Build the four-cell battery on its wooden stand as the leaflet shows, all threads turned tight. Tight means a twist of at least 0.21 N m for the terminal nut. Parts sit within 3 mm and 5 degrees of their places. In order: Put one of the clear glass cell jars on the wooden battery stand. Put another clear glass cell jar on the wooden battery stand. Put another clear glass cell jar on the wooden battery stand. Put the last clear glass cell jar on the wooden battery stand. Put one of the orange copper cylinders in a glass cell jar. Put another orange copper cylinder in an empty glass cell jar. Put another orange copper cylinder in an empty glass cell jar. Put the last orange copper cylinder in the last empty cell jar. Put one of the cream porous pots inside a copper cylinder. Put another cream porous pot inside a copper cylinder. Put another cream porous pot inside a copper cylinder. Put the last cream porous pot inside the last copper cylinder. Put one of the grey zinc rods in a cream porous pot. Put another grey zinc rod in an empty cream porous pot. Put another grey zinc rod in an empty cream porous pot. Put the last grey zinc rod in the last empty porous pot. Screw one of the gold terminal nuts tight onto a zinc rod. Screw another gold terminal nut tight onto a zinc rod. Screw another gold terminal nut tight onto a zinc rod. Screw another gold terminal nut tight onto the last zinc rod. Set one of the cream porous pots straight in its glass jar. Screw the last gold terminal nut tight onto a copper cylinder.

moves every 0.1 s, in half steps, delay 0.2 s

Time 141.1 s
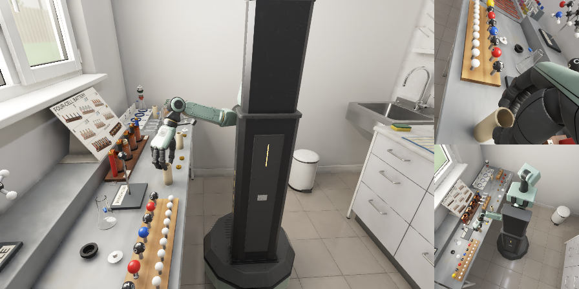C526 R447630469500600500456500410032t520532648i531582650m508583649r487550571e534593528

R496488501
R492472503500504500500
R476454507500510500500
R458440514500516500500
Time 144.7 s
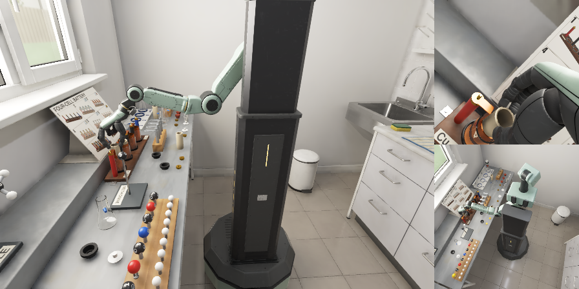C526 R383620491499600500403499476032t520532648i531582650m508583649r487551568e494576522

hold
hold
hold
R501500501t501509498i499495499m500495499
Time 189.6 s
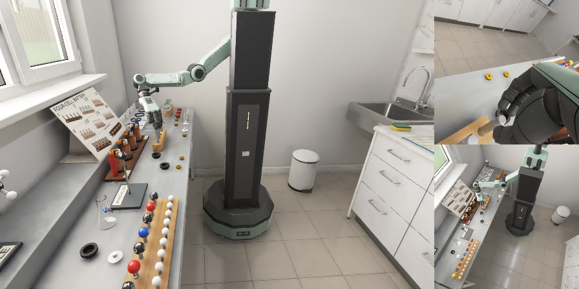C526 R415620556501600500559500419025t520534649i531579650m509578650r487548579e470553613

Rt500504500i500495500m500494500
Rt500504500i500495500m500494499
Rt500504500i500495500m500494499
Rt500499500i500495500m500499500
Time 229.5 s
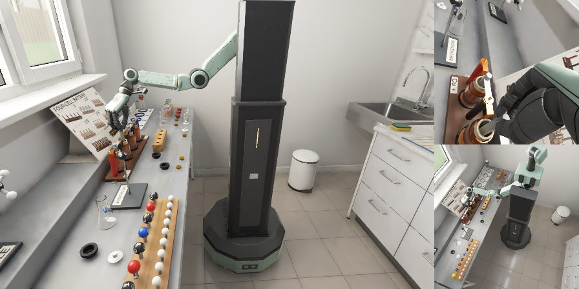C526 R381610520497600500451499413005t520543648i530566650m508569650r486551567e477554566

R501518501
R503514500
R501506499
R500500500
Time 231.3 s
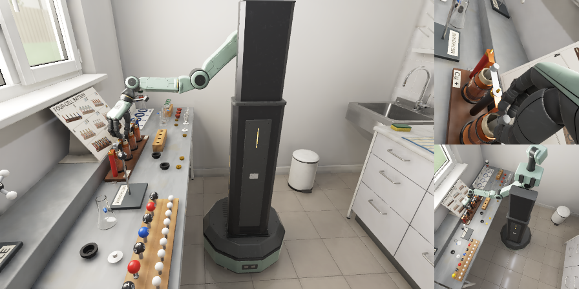C526 R381617520497600500450499413025t519533649i531577650m508577650r487548575e477555566

R513464516500504500500t500504500
R521454527500506500500t500501500i500502500m500502500r500500501
R538464547500506500500t500495500i500506500m500506500r500500501
R552482564500510500500t500491500i500509500m500509500
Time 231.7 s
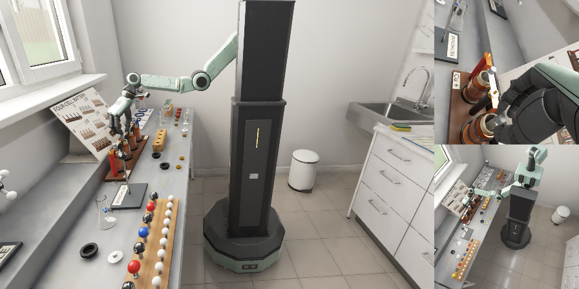C526 R383609523496600500448498414022t519535649i531576650m508577650r487548579e481559568

R561502572499512499500t500492500i500508500m500508500
R563512578500512497500
R565518579500512497500
R563518578500512497500
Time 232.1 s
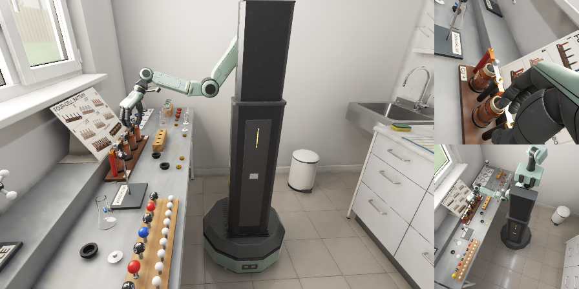C526 R396608539496600500441498419041t519526649i531586650m508586650r487548580e495570575

R563518578500512497500
R565518579500512497500
R565520579501512496500
R563518578501512496500
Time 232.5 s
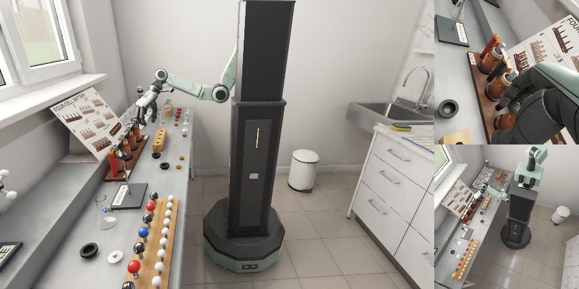C526 R410612556497600500434498425041t519526649i531586650m508587650r487548580e511579582

R565518579500512497500
R563518581500512497500
R563520578501512496500
R562526577503512497500
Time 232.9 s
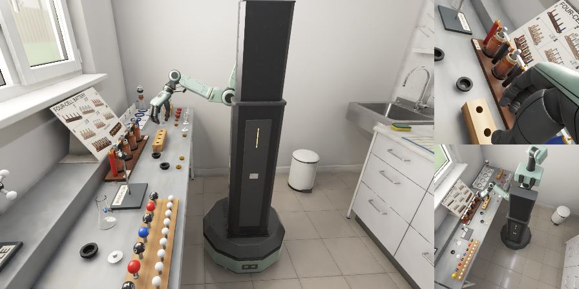C526 R424616574498600499427498431041t519526649i531586650m508587650r487548580e525583585

R558538572501512499500
R554552568501512499500
R551564562501510499500
R548568557501508499500
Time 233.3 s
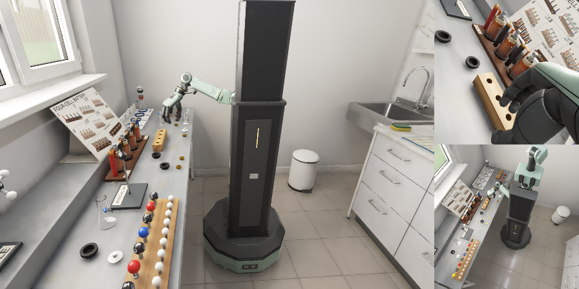C526 R437624590499600500421499439041t519526649i531586650m508587650r487548580e538586585

R541562550501508499500
R534552543501508499500
R524538530
R516524518501502499500
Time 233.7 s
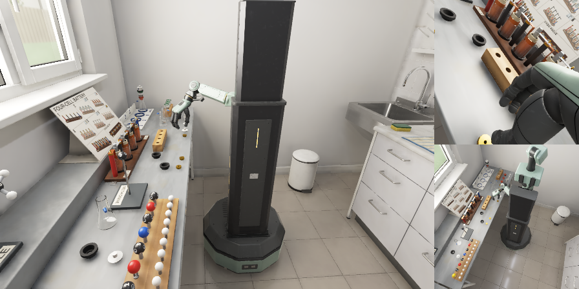C526 R447637601500600499417499444042t519526649i531586650m508587650r487548580e545586583

R506510509
hold
R500500500
hold
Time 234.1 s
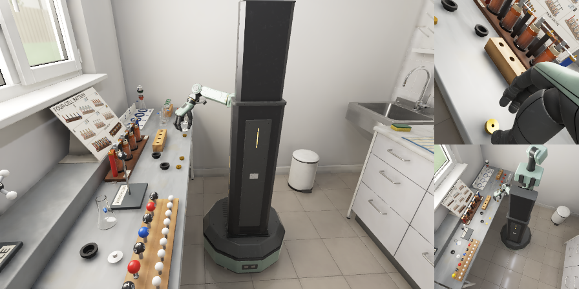C526 R449640603500600500417500444042t519526649i531586650m508587650r487548580e546586583

hold
R500504500
R500512500
R500526500
R499536501
R501538501
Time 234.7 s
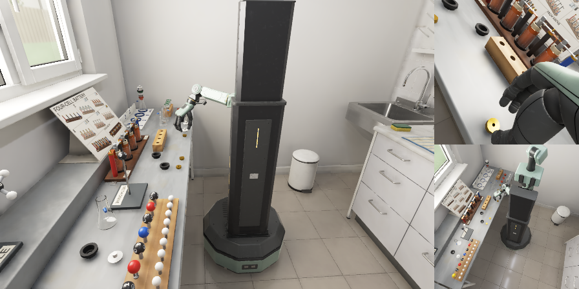C526 R449642603500600500417500444042t519526649i531586650m508587650r487548580e546586583

R501534501t500503500i500498500m500498500
R500526500t500506500i500495500m500494500
R500518500501500501500i500494500
Rt500505500i500494500m500494500
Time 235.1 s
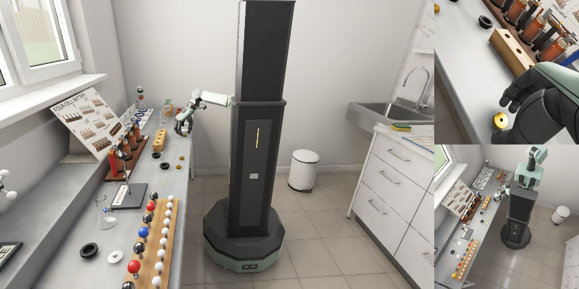C526 R449650604501600500417500444039t519528649i531585650m508586650r487548580e546586583

Rt500504500i500494500m500494500
R500500500t500504500i500494500m500494500
Rt500504500i500494500m500494500
Rt500501500i500494500m500494500
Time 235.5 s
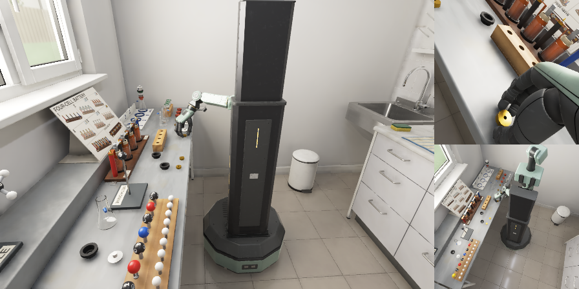C526 R449652604500600500417500444024t519534649i531577650m508577650r487548580e546586583

Rt500503499i500498499m500498499
Rt501512497i499496498m500496497r500500498
Rt502520494i499493497m500493496r500500496
Rt502521494i498491497m500491496
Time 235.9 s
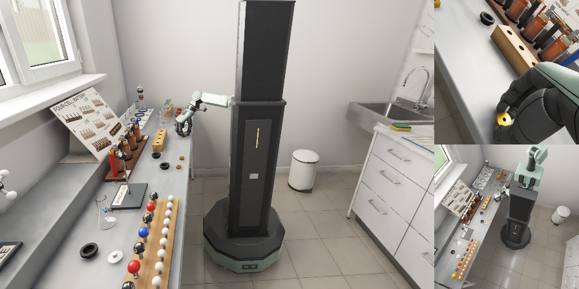C526 R449652604500600501417500444021t519534649i531573650m508574650r487548580e546586583

Ri498490497m500490496r500500496
R500498500r500500497
R499490499r500500497
R493476496500502500500r500501497
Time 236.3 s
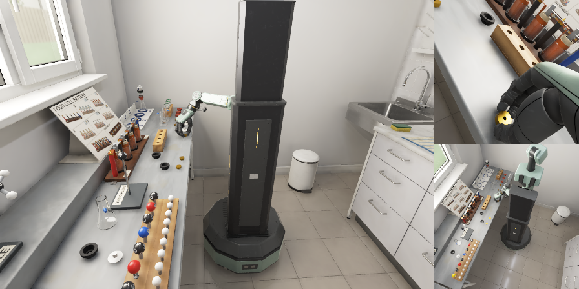C526 R449652604500600501417500444018t520536648i531574650m508574650r487548574e546586583

R480458489500504500500
R465444482500508500500r500501497
R445436470500512500500
R432432460500514500500r500501498
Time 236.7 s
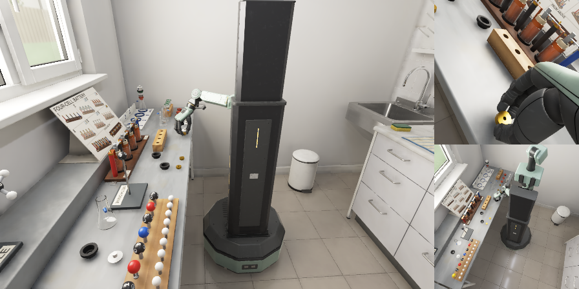C526 R446645602500600501416500446018t520536648i531574650m508574650r487549571e545586584

R427432457500514500500
R425432456499516501500r500502498
R424434457499516501500
R424436457499516501500
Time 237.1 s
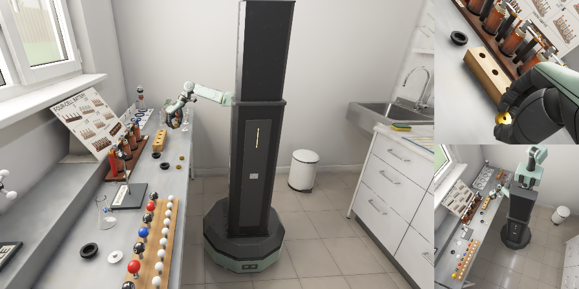C526 R431630593500600501410501456018t520536648i531574650m508574650r487550568e535585585

R421446455499518501500
R415458452500518500500
R411466447500518500500
R408470447500518503500
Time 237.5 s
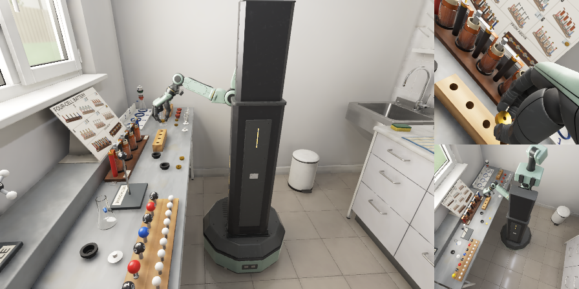C526 R413618583500600500405500468018t520536648i531574650m508574650r486552567e520582585

R408472447500520503500
R411474447499520501500
R418482452499518501500
R429490460501514501500
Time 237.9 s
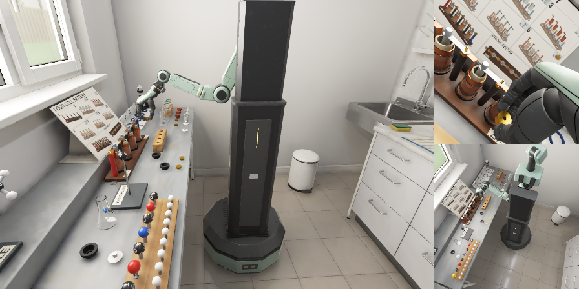C526 R393611571501600500402501483018t520536648i531574650m508574650r486552567e502575580

R449496472501510501500
R469500483500506503500
R486502494500504503500
hold
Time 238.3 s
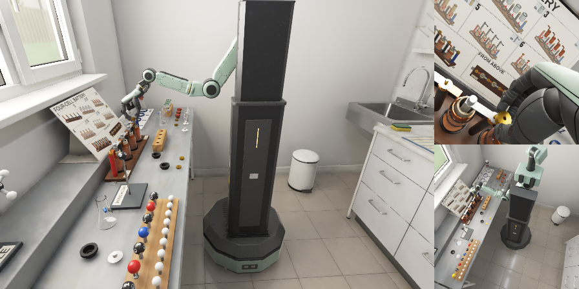C526 R379609563501600501400501492018t520536648i531574650m508574650r486552567e492568576

hold
hold
R500506500
R499512501
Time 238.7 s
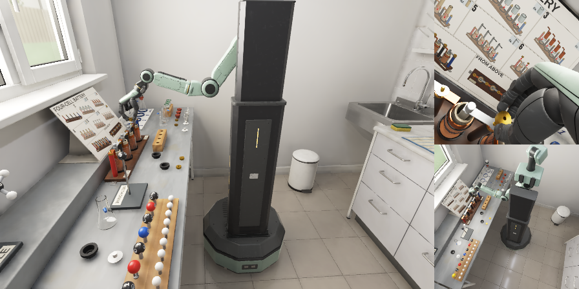C526 R378609563500600501400500494018t520536648i531574650m508574650r486552567e492568576

R499516501
R500514500
R500514500
R500512500
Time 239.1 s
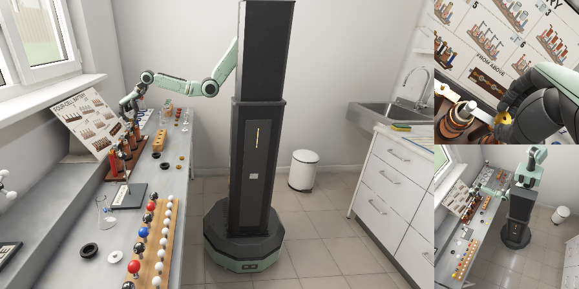C526 R377612563500600501400500494018t520536648i531574650m508574650r486552567e492568576

R500510500
R501510501
hold
hold
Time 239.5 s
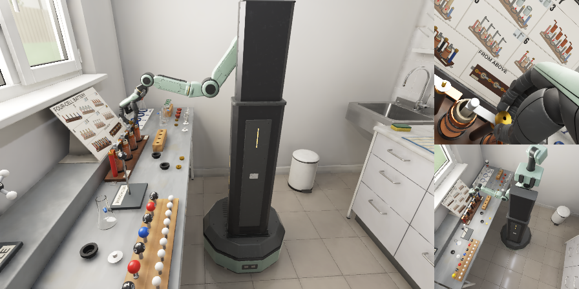C526 R377615563500600501400500494018t520536648i531574650m508574650r486552567e492568576

R501502501t501515496i499492498m499493498
Rt500505499i500497499m500498499
R500502500500502500500t500499500i500501500m501500500
Rm500501500
Rt500499500i499501500
Rm500501500
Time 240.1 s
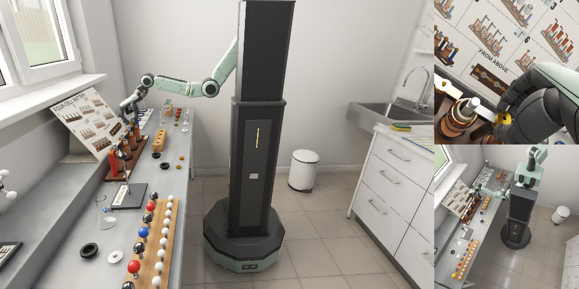C526 R377615563500600500400500494021t520535649i531575650m509575650r486552567e492568576

Rt500497500i500503500m500503500
R501500513t500496500i500504500m500504500
R500500540500498500500t500497500
R490500544t500500499i500502500r500499503
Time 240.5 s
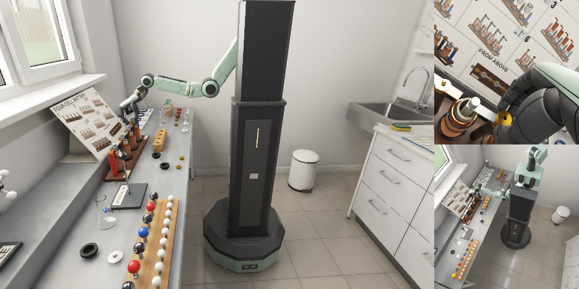C526 R377616563500600501400500494026t519533649i531577650m508578650r486552567e492569577

R475500511t500501500
R472498474r500498506
R483498452r500499506
R499500445r500499506
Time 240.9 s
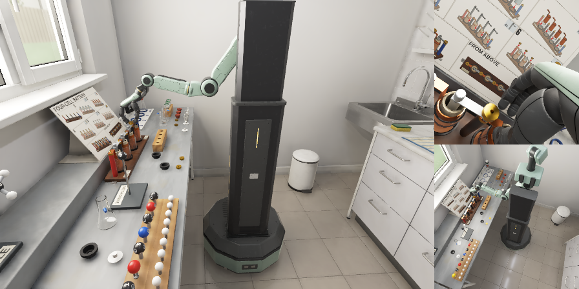C526 R374616568500600500400500494029t519532648i531580650m508580650r487551570e488566578

R510500442t508505500r500499504
R523498452499500501500t513512500
R540498477499500501500t508512499
R545502506t501503500r500500501
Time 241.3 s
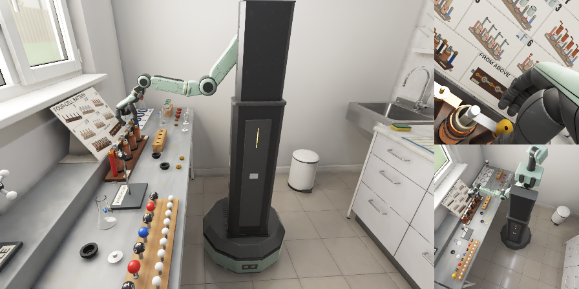C526 R375615558500600500400500493033t518528649i531580650m508580650r487549577e490567574

R532500533t498499500r500500502
R515498550
R504504564m498492497
R493504561t499499500m498485496
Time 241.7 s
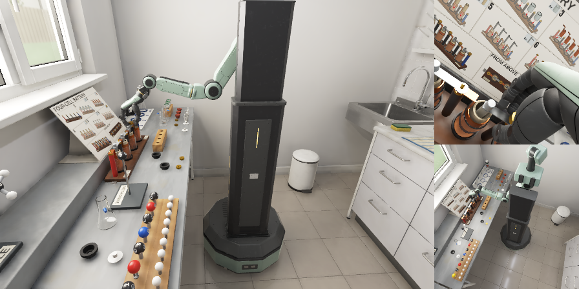C526 R382615559499600500400499492033t520533649i531580650m510591653r487549579e497571576

R480504551i498494499m499486496
R470502527i497489498m500497499
R463500494m500502501
R466500466i500499500m500503501
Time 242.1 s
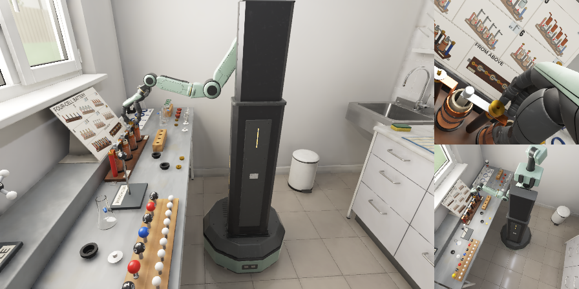C526 R378616570500600500400500493028t519532649i531582650m508577649r487549579e492569580

R482500448i501501500
R500498446
R511498443t509505500
R521498453t513511499
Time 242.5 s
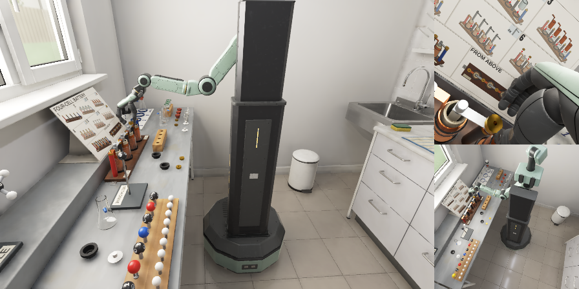C526 R373616564501600500400501493036t509525649i531579650m508580650r487549579e488566576

R537500477t509512498
R545502506t501503500
R534500534t498499500
R515498550t497498501
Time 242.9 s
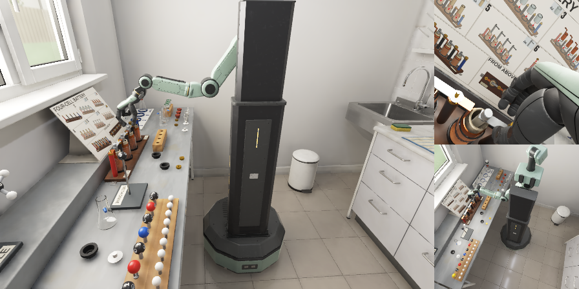C526 R379616556500600500400500493027t523534648i531580650m508580650r487549579e495570574

R504502564m499492498
R493506561m498485496
R480506551m499486496
R470504527i497489499m500496499
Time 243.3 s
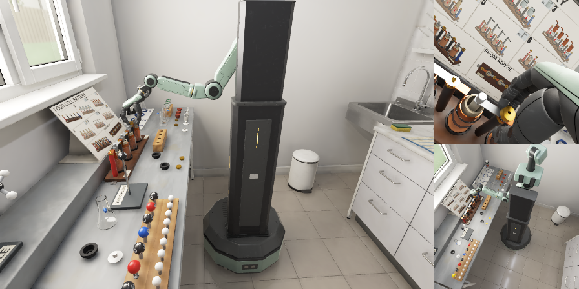C526 R380615565499600499400499492036t520532649i533589651m508585651r487549579e496571578

R462500496i498493499m500502501
R466500466i500499500
R483500449i500502500
R500498446
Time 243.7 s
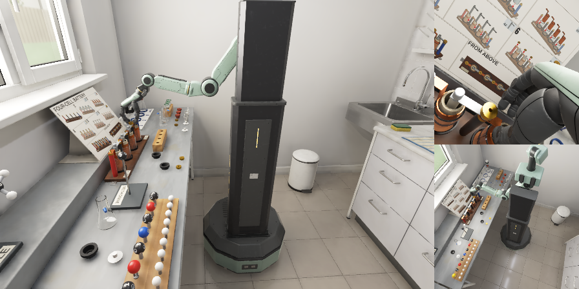C526 R374616569500600499400500493027t520532649i530578650m508579650r487549579e488566578

R511498443t509505500i500501500
R521498453t513511499
R537500477t508512498
R545502506t501502499
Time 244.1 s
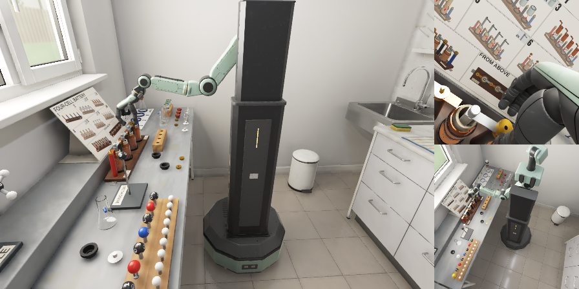C526 R375616558500600500400500493033t518528649i530580650m508580650r487549579e490567574

R532500533t498499500
R515498550t497498501
R504504564m499492498
R493506561t499499500m498485496
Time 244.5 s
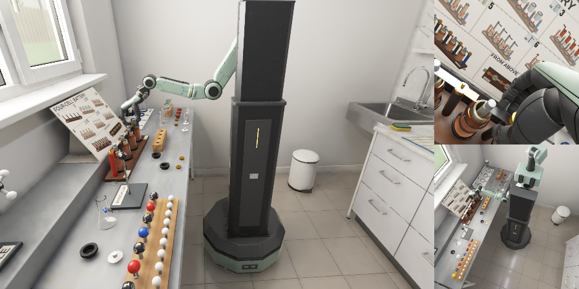C526 R381615559499600500400499492033t521533648i530580650m510591653r487549579e497571576

R480504551m499486496
R470502527i498489498m500496499
R462498496i499493499m500502501
R466500466i500499500
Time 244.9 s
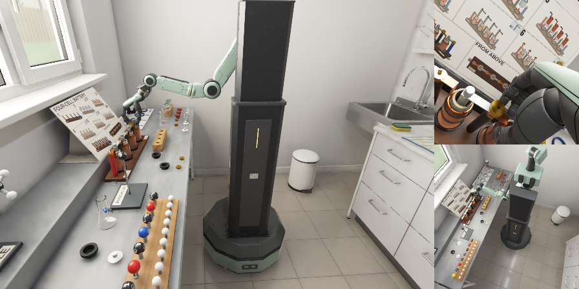C526 R378616570500600500400500493028t519532649i531582650m508577649r487549579e492569580

R483500449
R500498446i500502500
R511498443t509505500
R521498453t513511500
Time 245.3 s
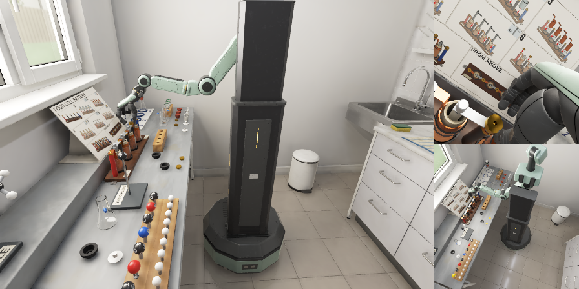C526 R373616564501600500400501493035t509525648i531579650m508580650r487549579e488566576

R538500479t509512499
R545502506t501503500
R532500533t498499500
R515498550
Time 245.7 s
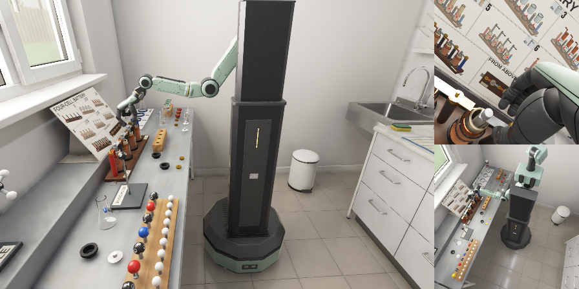C526 R379616556500600500400500493027t523534648i530580650m508580650r487549579e495570574

R504504564t498498500
R491506562m498485496
R480504551i498494499m500485495
R470502527i498489498m500496498
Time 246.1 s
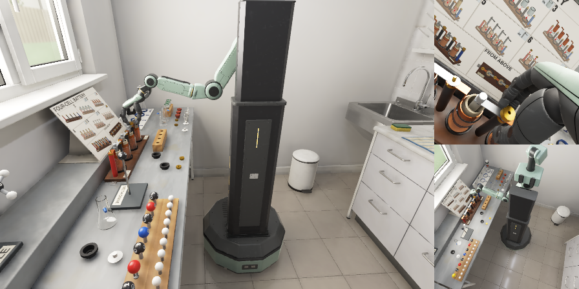C526 R381615565499600499400499492036t520532649i533589651m508586651r487549579e496571578

R462498496m500502501
R466498466i500499500
R483500449i500501501
R500500446
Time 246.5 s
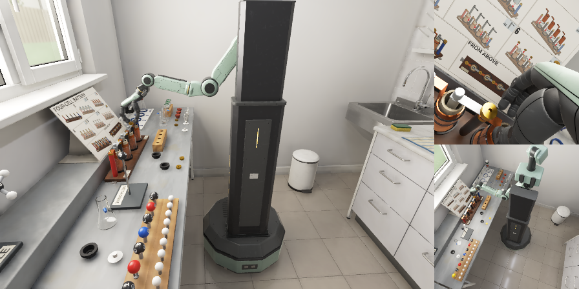C526 R374616568500600499400500493028t519532649i530579649m508579649r487549579e488566578

R511500443t509505500
R521498453t513511500
R538500479t508512499
R545502506t501503500
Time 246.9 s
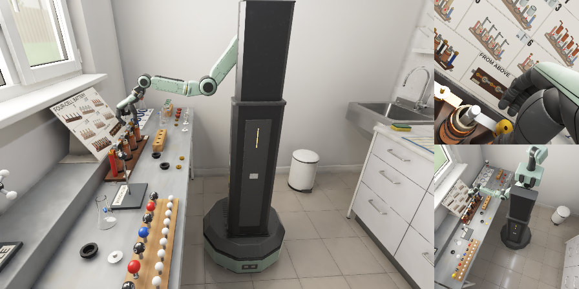C526 R375616558500600500400500493033t518528649i531580650m508580650r487549579e490567574

R532500533t498499500
R515498550
R504502564t498498500
R491504562m498485496
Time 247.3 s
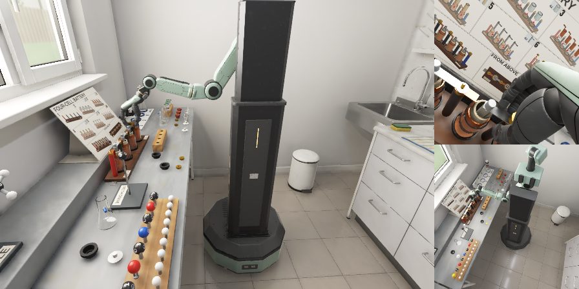C526 R381615559499600500400499492033t521533649i531580650m510591652r487549579e497571576

R480504551m500485496
R479502532i498489498m500496499
R486500514m500502500
R493500499i500499500m500503501
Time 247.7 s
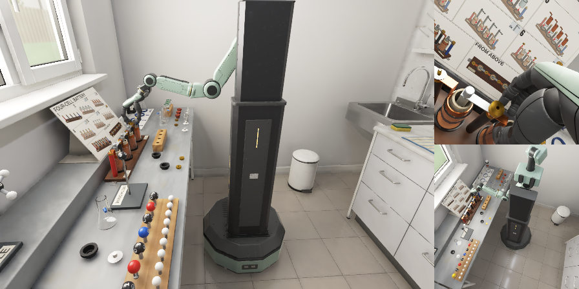C526 R378616570500600500400500493028t519532649i531582650m508577649r487549579e493569580

Ri500501500m500502501
Ri500502500
hold
R500500500
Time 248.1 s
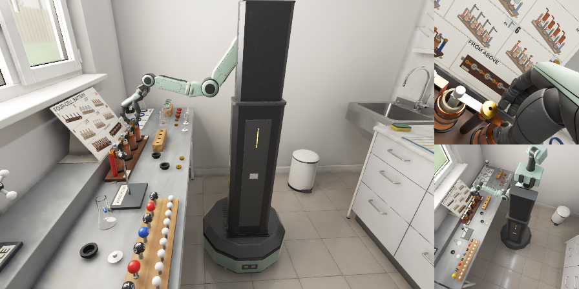C526 R377616570500600500400500493029t519532649i531579650m508580650r487549579e492569580

R486500489
R472500474
R477498460
R493500450
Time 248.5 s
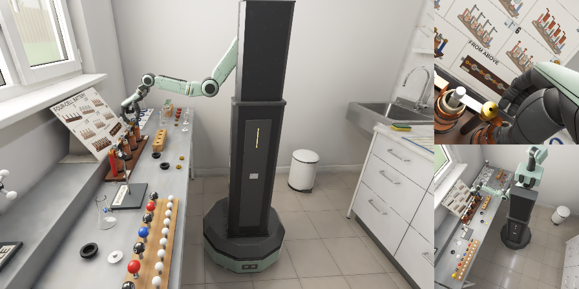C526 R375616569500600500400500493029t519532649i531580650m508580650r487549579e489566578

R506498443
R514498443t511509500
R528498463t511513499
R547502493t504506499
